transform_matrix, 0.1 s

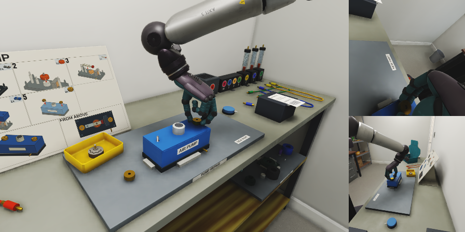R 521 154 98, 0 0 -100, -61 -79 0, 19, tips 15 30 124, 24 62 126, 6 65 126, -10 41 61, -22 40 55. Camera 72 455 369, 80 -41 -45, -43 -90 5
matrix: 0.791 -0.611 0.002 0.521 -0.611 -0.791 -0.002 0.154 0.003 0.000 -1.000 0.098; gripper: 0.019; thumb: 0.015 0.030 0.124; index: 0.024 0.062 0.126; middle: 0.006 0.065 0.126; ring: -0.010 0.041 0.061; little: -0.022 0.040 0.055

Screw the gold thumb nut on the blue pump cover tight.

matrix: 0.960 -0.279 0.001 0.520 -0.279 -0.960 -0.002 0.155 0.002 0.001 -1.000 0.099; gripper: 0.021; thumb: 0.015 0.028 0.124; index: 0.024 0.064 0.126; middle: 0.006 0.068 0.126; ring: -0.010 0.040 0.061; little: -0.020 0.040 0.056
